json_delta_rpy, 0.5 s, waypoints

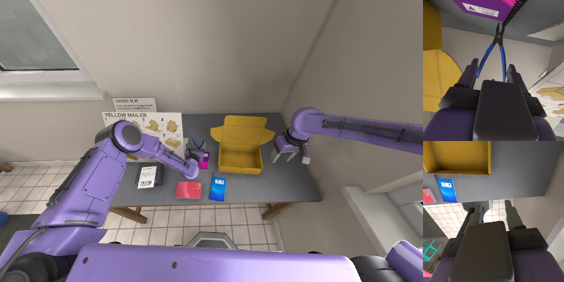R 442 -268 253, 0 1 -100, 16 -99 0, 50. L 621 100 95, 96 -9 -26, 9 100 0, 66. Base. Camera 126 3 753, 62 2 -79, 4 -100 0

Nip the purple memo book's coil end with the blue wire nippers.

{"right": {"position": {"x": -0.1, "y": 0.2, "z": 0.3}}, "left": {"position": {"x": 6.2, "y": 7.5, "z": -0.2}, "rotation": {"roll": -0.1, "pitch": -0.1, "yaw": 0.0}, "grip": 0.73}}
